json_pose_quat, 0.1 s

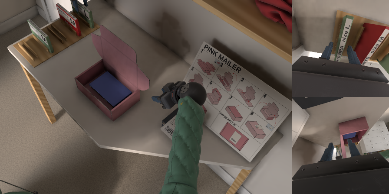R 842 -202 174, -5 71 -71, -100 -7 0, 45. L 938 513 105, 0 0 -100, -100 -5 0, 45. Base. Camera 347 -704 1185, 36 43 -82, 76 -65 0
{"right": {"position": [0.842, -0.202, 0.174], "rotation": [0.261, -0.675, 0.631, 0.279], "gripper": 0.045}, "left": {"position": [0.938, 0.513, 0.105], "rotation": [0.001, -0.725, 0.689, 0.000], "gripper": 0.045}, "base": [0.000, 0.000, 0.000]}

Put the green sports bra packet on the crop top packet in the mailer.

{"right": {"position": [0.842, -0.202, 0.175], "rotation": [0.262, -0.675, 0.631, 0.280]}, "left": {"gripper": 0.005}}
